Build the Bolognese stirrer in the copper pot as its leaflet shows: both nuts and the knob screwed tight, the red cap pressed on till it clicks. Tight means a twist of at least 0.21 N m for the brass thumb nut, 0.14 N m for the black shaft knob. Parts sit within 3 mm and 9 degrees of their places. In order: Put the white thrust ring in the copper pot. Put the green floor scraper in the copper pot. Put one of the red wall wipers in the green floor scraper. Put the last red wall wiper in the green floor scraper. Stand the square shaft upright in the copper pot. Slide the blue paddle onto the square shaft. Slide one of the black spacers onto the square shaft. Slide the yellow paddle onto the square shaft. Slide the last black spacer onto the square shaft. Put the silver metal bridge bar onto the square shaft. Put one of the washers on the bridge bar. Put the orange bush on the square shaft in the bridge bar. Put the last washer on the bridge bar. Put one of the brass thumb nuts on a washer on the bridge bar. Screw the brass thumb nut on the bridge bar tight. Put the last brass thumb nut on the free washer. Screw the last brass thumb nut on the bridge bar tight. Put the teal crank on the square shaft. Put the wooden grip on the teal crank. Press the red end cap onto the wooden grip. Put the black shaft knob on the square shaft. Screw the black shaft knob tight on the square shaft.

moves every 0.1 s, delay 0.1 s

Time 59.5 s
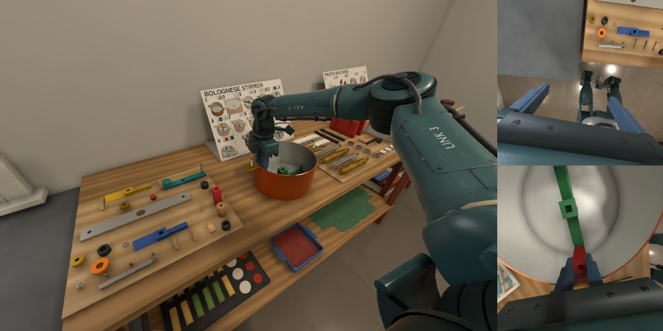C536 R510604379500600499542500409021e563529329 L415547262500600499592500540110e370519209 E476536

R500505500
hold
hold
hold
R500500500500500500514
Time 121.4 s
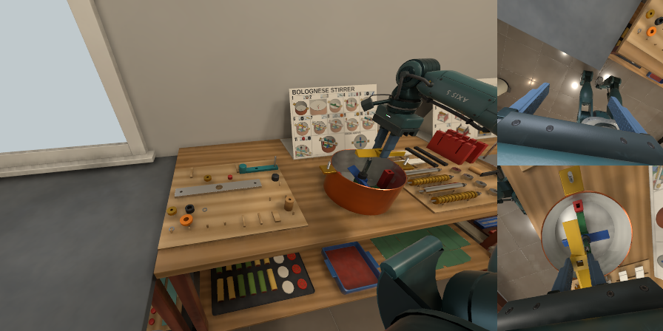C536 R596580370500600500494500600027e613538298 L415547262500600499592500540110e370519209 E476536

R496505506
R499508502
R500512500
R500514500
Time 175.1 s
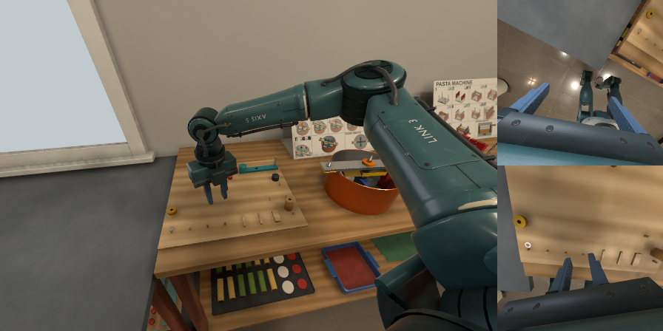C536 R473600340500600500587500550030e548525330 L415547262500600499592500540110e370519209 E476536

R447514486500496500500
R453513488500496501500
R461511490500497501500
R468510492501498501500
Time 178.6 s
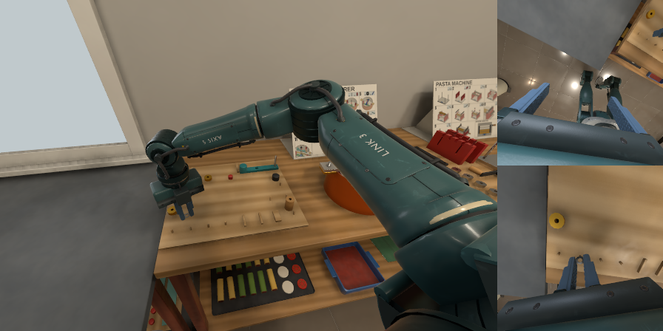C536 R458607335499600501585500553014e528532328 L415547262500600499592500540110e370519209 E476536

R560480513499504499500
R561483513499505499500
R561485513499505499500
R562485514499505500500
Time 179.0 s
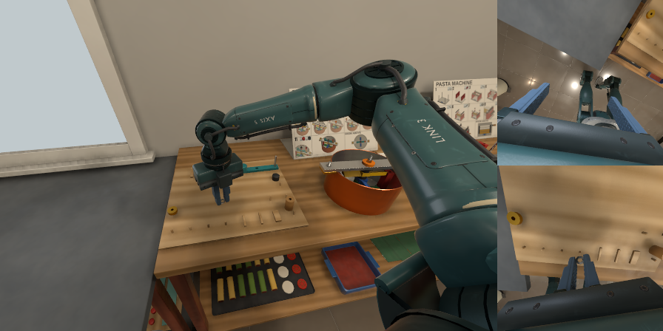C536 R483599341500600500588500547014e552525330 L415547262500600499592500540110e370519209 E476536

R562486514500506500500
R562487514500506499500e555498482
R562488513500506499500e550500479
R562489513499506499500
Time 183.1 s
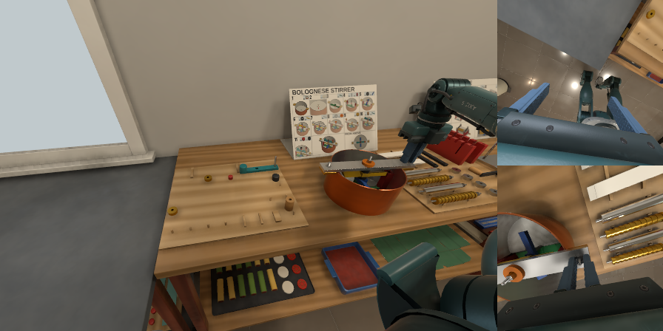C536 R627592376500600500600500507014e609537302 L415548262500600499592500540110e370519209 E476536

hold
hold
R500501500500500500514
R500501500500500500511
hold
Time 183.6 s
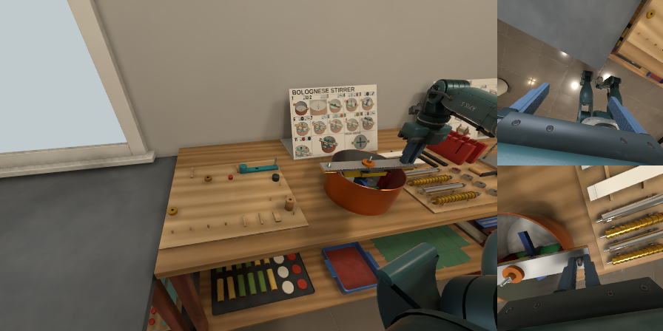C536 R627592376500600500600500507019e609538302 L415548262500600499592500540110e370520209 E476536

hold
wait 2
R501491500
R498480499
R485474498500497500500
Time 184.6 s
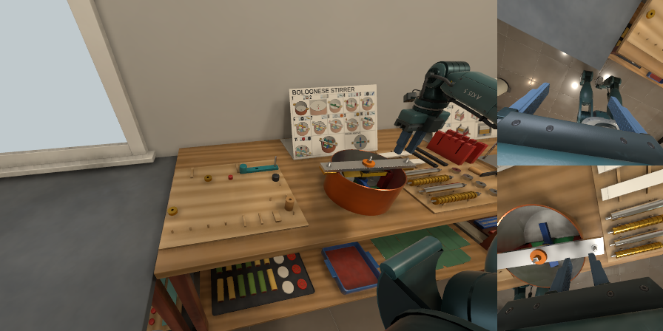C536 R616581374500600500599500516036e611536300 L415548262500600499592500540110e370519209 E476536

R436499489500483501500
R435502489499480501500e496494504
R434504490499479501500e493490507
R435505490500479500500
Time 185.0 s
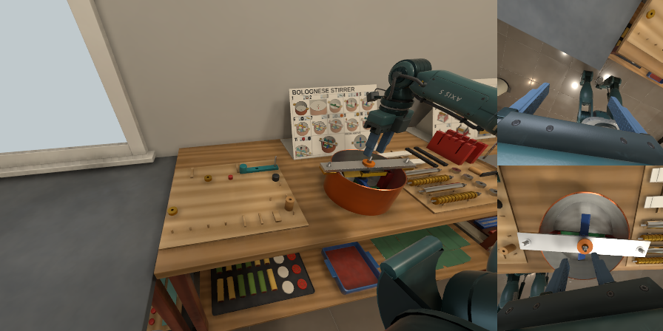C536 R589580370500600500592499540042e612536299 L415548262500600499592500540110e370519209 E476536

R435507490500478501500
R435507490499476501500
R435508490499475501500
R435509490500475501500e474487523
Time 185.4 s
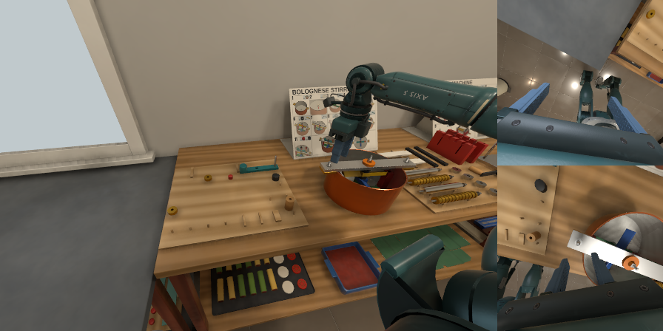C536 R562582366500600500574500567042e606532305 L415547262500600499592500540110e370519209 E476536

R436509490500475501500e470484523
R436509490500475500500e465487525
R435511490500475500500e461491525
R435511491500475501500e458493524
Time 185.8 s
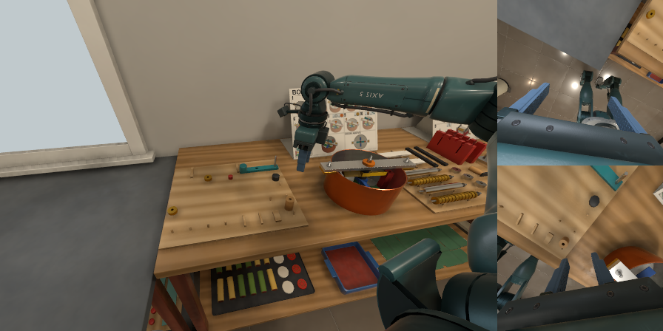C536 R535586361501600500545500589042e594526315 L415547262500600499592500540110e370519209 E476536

R436511491500475501500e455495522
R437511491500476501500e453498520
R436512490500476501500e449501518
R436512491500477500500e446503515
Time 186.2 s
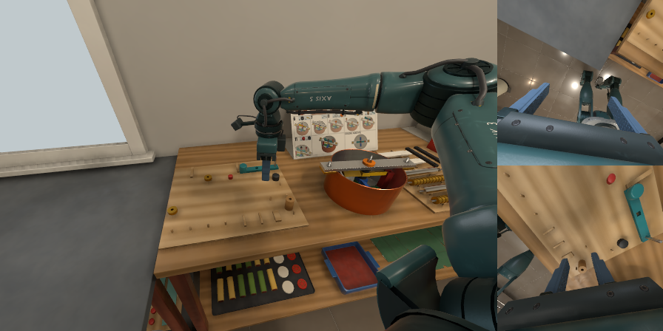C536 R508590357500600500510500599042e575524325 L415547262500600499592500540110e370519209 E476536

R436513490500477500500e443507512
R437514490500479501500e443507507
R438514491500480501500e443510503
R438515491500481500500
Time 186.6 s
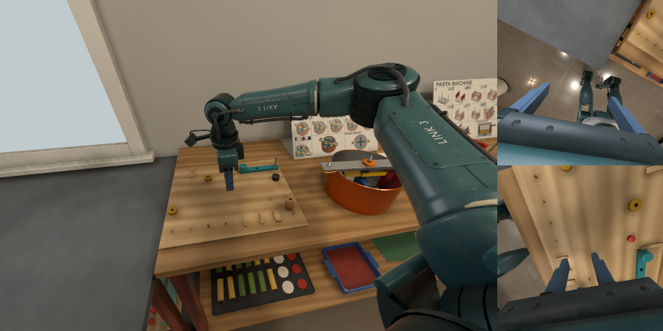C536 R481596353500600499477501597042e551526330 L415547262500600499592500540110e370519209 E476536

R439516491501483500500
R444516492501486501500
R451514493500488501500
R459513495500491501500
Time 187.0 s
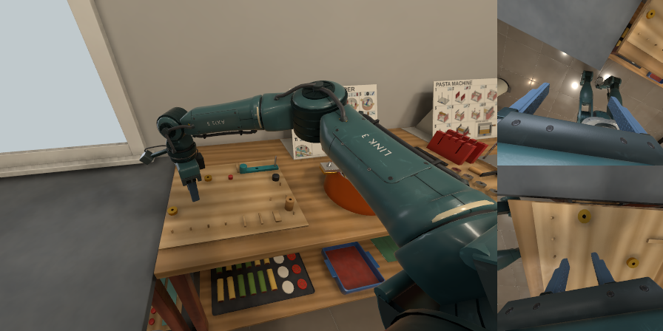C536 R455603349500600500454501589042e526533328 L415548262500600499592500540110e370519209 E476536

R467513496501493500500
R478512498501496500500
R487510499
R494506501
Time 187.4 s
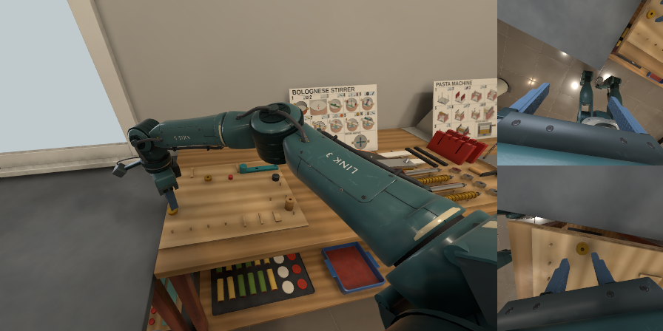C536 R441609346501600499444501583042e511540322 L415548262500600499592500540110e370519209 E476536

hold
hold
hold
R501506501
R501513502
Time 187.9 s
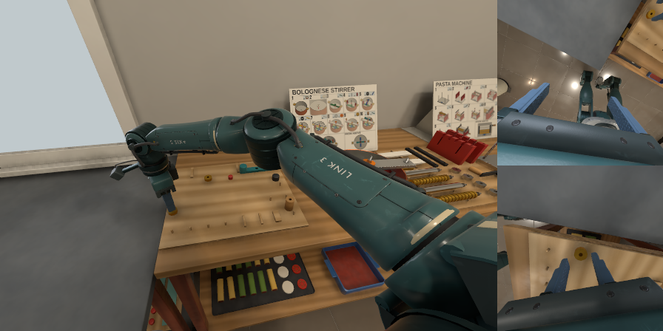C536 R439610346500600500444500583042e509541321 L415548262500600499592500540110e370519209 E476536

R501518502500499500500
R500519500
R500516499
R500511500
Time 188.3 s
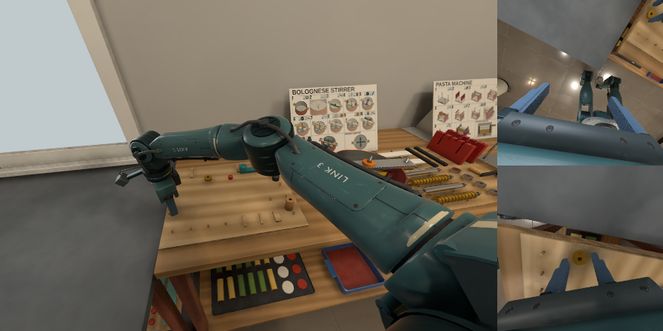C536 R440617347500600500444500583042e508545321 L415548262500600499592500540110e370519209 E476536

R501506501
hold
hold
R500500500500500500475
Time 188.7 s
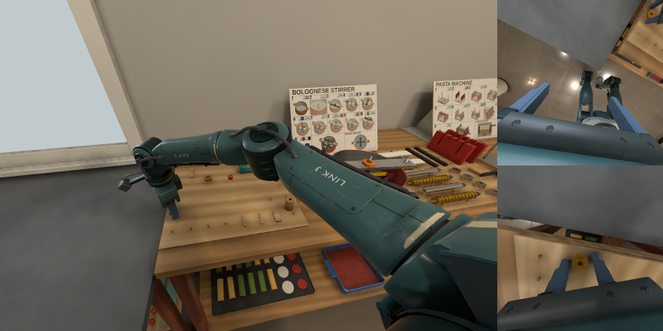C536 R440620347500600500443500582042e508547321 L415548262500600499592500540110e370519209 E476536

hold
hold
hold
hold
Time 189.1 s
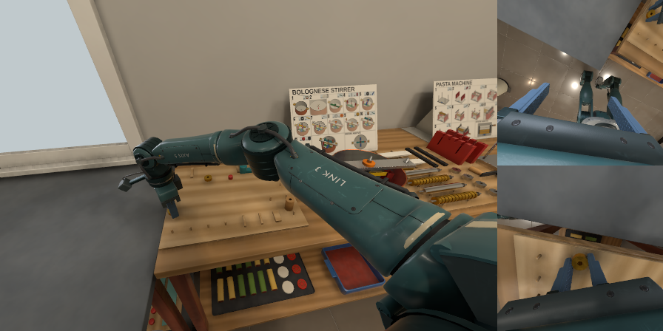C536 R440620347500600500443500582028e508547321 L415548262500600499592500540110e370519209 E476536

hold
R504493501
R511485502500499500500
R524481506500496500500
R537482508500493500500
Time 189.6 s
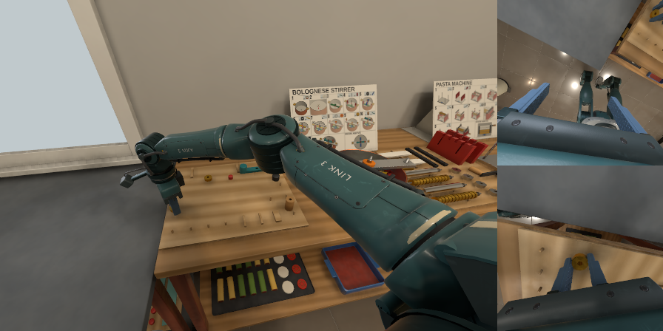C536 R443616348500600500442500582028e511544323 L415548262500600499592500540110e370519209 E476536

R548481511499489500500
R555480512499486500500e556478515
R559480512499484500500
R560481512499483499500
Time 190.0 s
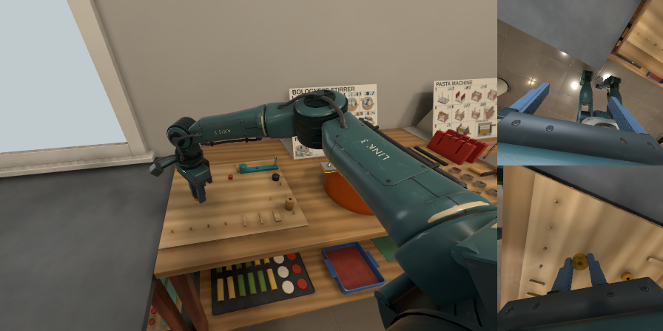C536 R463607352499600501429499571028e531536330 L415547262500600499592500540110e370519209 E476536

R561482513499481499500
R560482513499480500500
R561483513499479500500
R561483513499479499500
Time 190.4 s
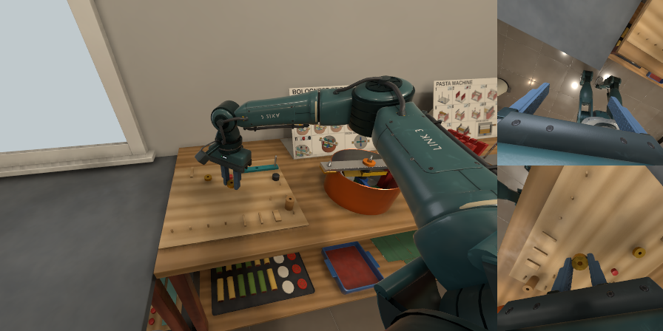C536 R489600358499600500413499549028e555531331 L415547262500600499592500540110e370519209 E476536

R561483513500479499500e549494487
R560483513500479500500
R560484513499480500500
R560484514499481499500
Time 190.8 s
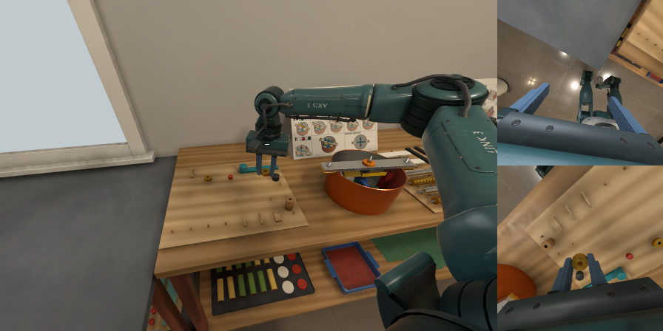C536 R514593363499600500402499520028e577529325 L415548262500600499592500540110e370519209 E476536

R559484514500482499500
R558485513500483500500
R553487511500486500500
R548489510500489500500e520500485
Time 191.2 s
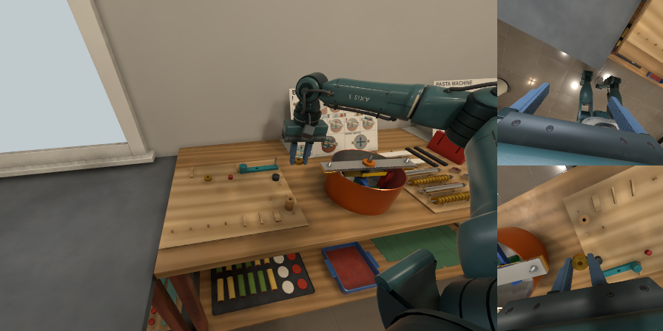C536 R539586369499600500400499495028e592531317 L415548262500600499592500540110e370519209 E476536

R539492509500492499500
R532493507500494500500
R524496505500496500500
R517499504
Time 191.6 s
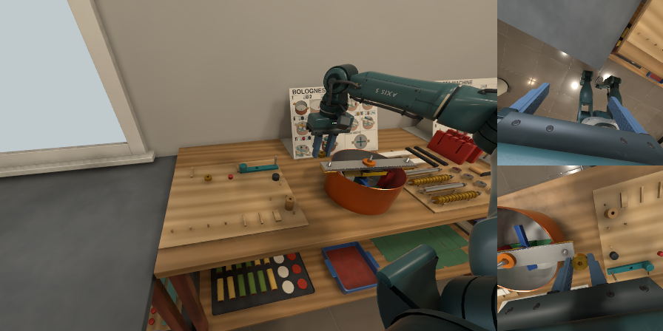C536 R555583372499600500401499484028e600532312 L415547262500600499592500540110e370519209 E476536

R508500502500499499500
hold
R500500500
hold
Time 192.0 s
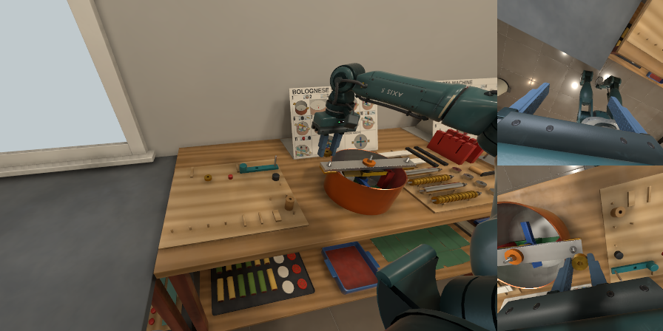C536 R558583373500600500402500482028e601532311 L415547262500600499592500540110e370519209 E476536

hold
R503501498
R507503496
R508504495
R507504495
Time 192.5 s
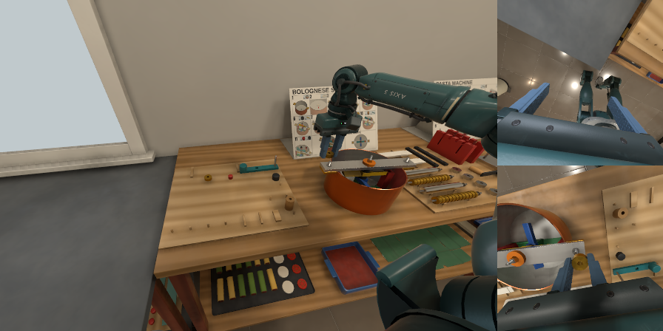C536 R560584372500600500402500482028e602533310 L415547262500600499592500540110e370519209 E476536

R504506497
R502507499
R500508500
R500508500
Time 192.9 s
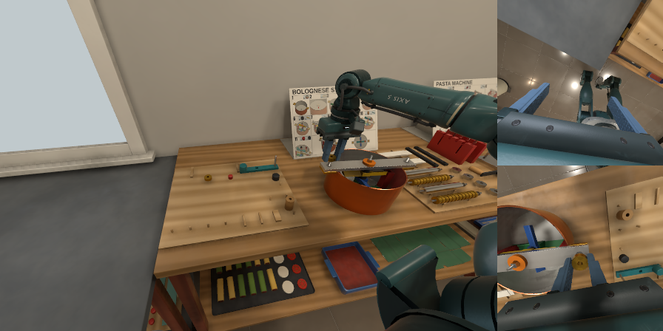C536 R562586371500600500402500482028e604534308 L415547262500600499592500540110e370519209 E476536

R500507500
R500506500
R500504500
hold
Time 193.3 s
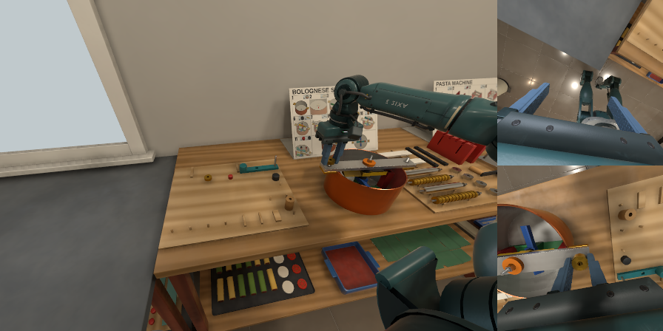C536 R562589371500600500402500482027e604535308 L415547262500600499592500540110e370519209 E476536

hold
R499501500500523500500
R499501500500547500500
R499501500500557500500e499498501
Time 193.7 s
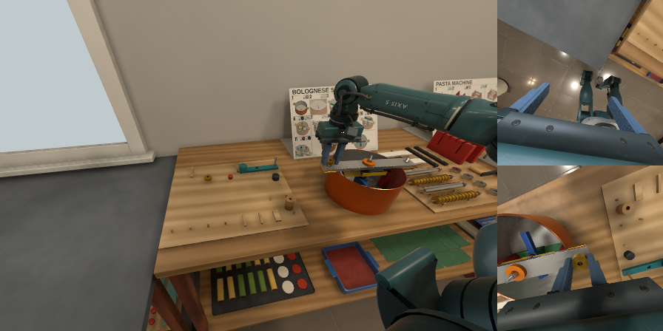C536 R562589371500600500400500504027e604535308 L415547262500600499592500540110e370519209 E476536

R499501500500558500500
R499501500500558500500
R499501500500558500500
R499501500500558499500e500497499
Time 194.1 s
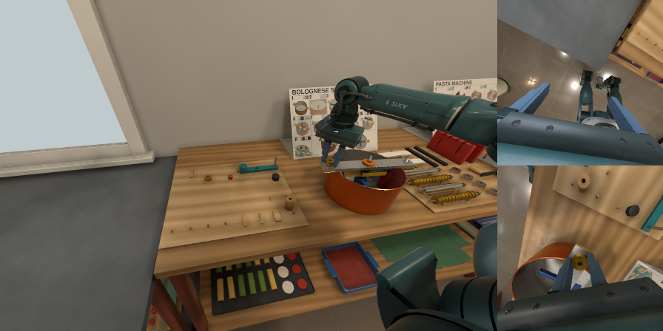C536 R562589371500600500436500577027e604535308 L415547262500600499592500540110e370519209 E476536

R499501500500558499500
R499501500500558500500
R499501500500559500500
R499501500500559500500
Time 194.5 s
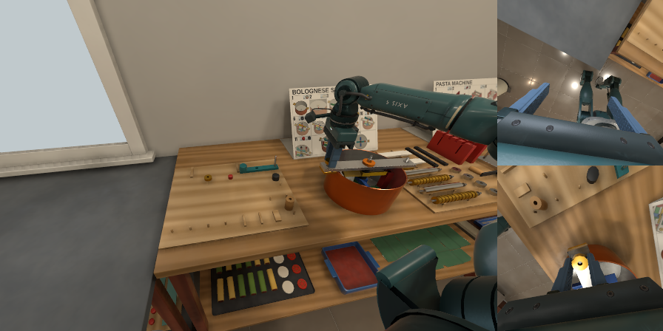C536 R562589371500600500514500599027e604535308 L415547262500600499592500540110e370519209 E476536

R499501500500558500500e499498501
R499501501500558500500
R499501501500558500500
R499501501500558499500
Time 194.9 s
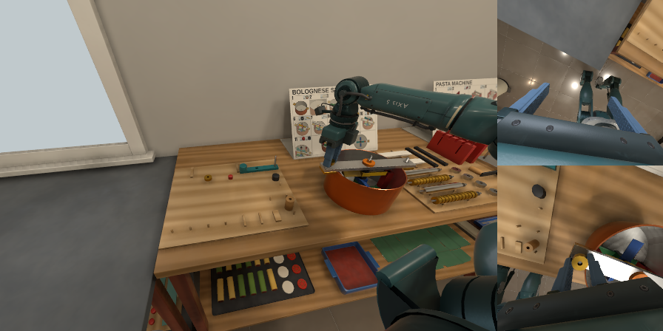C536 R562589370500600500583500555027e604534308 L415547262500600499592500540110e370519209 E476536

R499501501500558499500e500497499
R500501501500558499500
R500501501500558499500
R500501501500559499500
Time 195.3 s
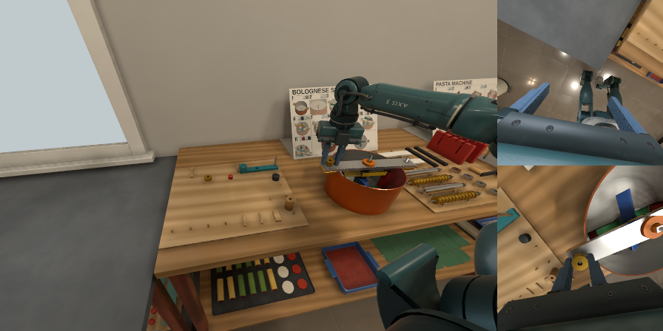C536 R562589370499600499597500475027e604534308 L415547262500600499592500540110e370519209 E476536

R500501501500559499500
R500501501500558499500e499498501
R500501500500558499500
R500501500500558499500
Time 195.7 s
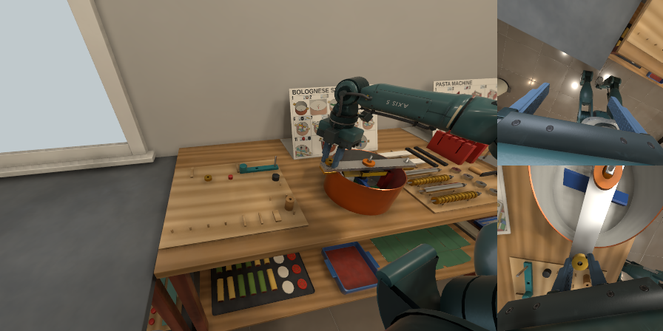C536 R562590370499600500546500411027e604534308 L415547262500600499592500540110e370519209 E476536

R500501500499558499500
R500501500499558499500e498496501
R500501500500554499500
R500501500500534500500
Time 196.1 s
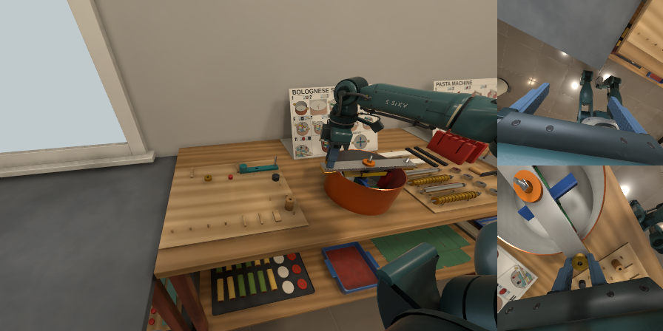C536 R562590371500600500465500406027e604533308 L415547262500600499592500540110e370519209 E476536

R500501500500513500500
hold
hold
R500501500500500500514
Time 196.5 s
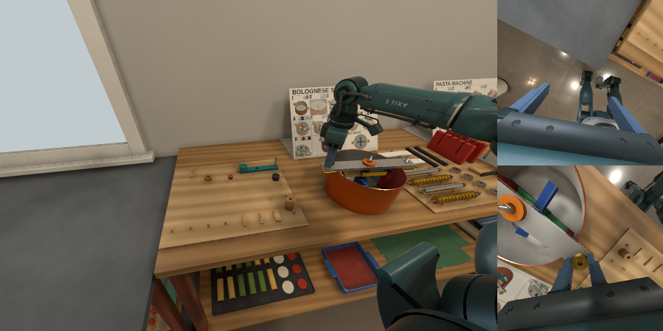C536 R562590371500600500446500416027e604533308 L415547262500600499592500540110e370519209 E476536

R500501500500500500509
hold
R500500500
R500500500500496500500
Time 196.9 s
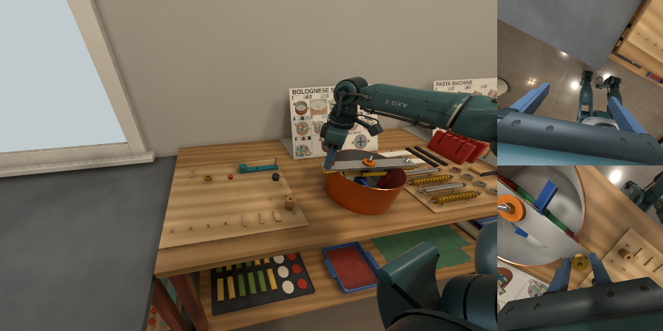C536 R562590371500600500446500416036e604533308 L415547262500600499592500540110e370519209 E476536

R500500500500477500500
R500500500500455501500
R500500500500443501500
R500500500500441500500e500500500
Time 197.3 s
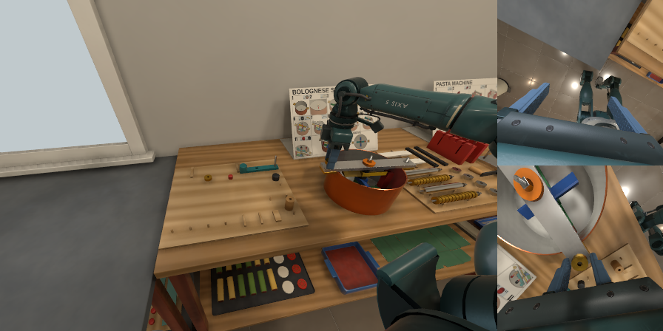C536 R562590370499600500486500401036e604534308 L415547262500600499592500540110e370519209 E476536

R500500500500441500500
R500499500500441501500
R501500500500441500500e500499500
R501500500500441500500
